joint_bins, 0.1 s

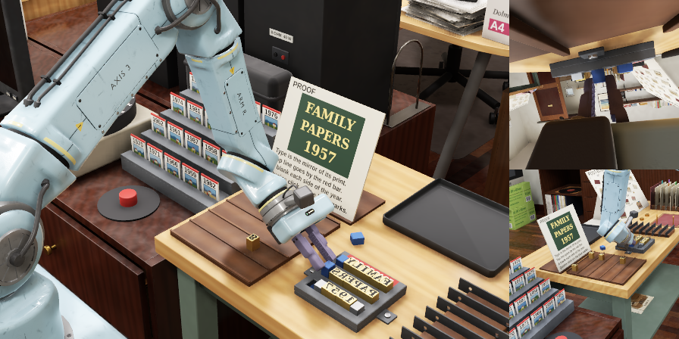R joints -11 57 -9 112 -89 59 -32, 522 -122 33, 0 -82 -57, 100 -1 1, 15. Torso joints 504. Base. Camera -194 -706 769, 60 61 -53, 71 -70 -1

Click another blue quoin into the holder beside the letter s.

128 129 128 127 128 128 129 0 128 128 128 128
